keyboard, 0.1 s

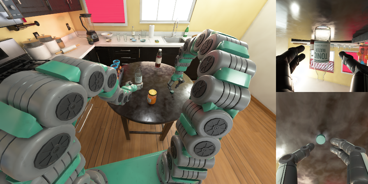R 305 528 596, 0 100 -1, -96 0 -29, 39, tips 0 -27 144, 12 29 146, -12 28 146. L -21 495 613, 30 34 89, -95 0 32, 85, tips 0 52 145, 12 -51 147, -12 -51 147. Camera 590, 0 70 72, 100 0 0

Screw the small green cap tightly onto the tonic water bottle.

R> d1 f1 q2 z4 thumb 0 1 0
